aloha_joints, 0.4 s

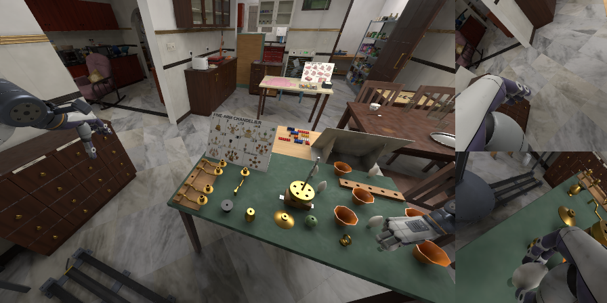R joints 34 86 -67 66 136 -76 -124, 341 -585 868, 0 0 -100, 6 100 0, 28, tips 15 24 124, 24 68 125, 6 67 125, -10 42 56, -22 42 51. L joints 66 77 -42 110 66 -81 38, 541 419 1179, 9 1 -100, -98 -17 -9, 96, tips 15 12 123, 21 -106 124, 4 -106 125, -13 -107 122, -28 -104 102. Torso joints 755. Base. Head 0 40. Camera 136 -1 1477, 77 0 -64, 0 -100 0
[1.146, 1.336, -0.741, 1.927, 1.153, -1.414, 0.671, 1.00, 0.015, 0.012, 0.123, 0.021, -0.106, 0.124, 0.004, -0.106, 0.125, -0.013, -0.107, 0.122, -0.028, -0.104, 0.102, 0.601, 1.494, -1.162, 1.155, 2.377, -1.334, -2.163, 0.29, 0.015, 0.024, 0.124, 0.024, 0.068, 0.125, 0.006, 0.067, 0.125, -0.010, 0.042, 0.056, -0.022, 0.042, 0.051, 0.755, 0.000, 0.000, 0.000, -0.002, 0.693]

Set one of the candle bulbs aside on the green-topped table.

[1.146, 1.335, -0.742, 1.926, 1.153, -1.415, 0.671, 1.00, 0.015, 0.012, 0.123, 0.021, -0.106, 0.124, 0.004, -0.106, 0.125, -0.013, -0.107, 0.122, -0.028, -0.104, 0.102, 0.588, 1.478, -1.168, 1.130, 2.373, -1.340, -2.199, 0.14, 0.016, 0.039, 0.120, 0.023, 0.060, 0.123, 0.006, 0.061, 0.123, -0.010, 0.042, 0.057, -0.021, 0.042, 0.051, 0.755, 0.000, 0.000, 0.000, -0.002, 0.693]
